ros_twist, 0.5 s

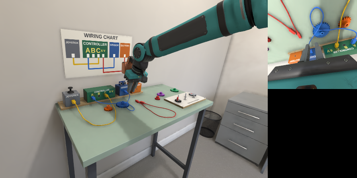R 745 148 86, 37 5 -93, -12 99 1, 18. Camera 130 471 328, 83 -46 -32, -46 -88 7

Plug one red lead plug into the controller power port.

twist: {linear: {x: -0.004, y: -0.048, z: -0.024}, angular: {x: -0.01, y: 0.00, z: -0.01}}
gripper: {position: 0.018}
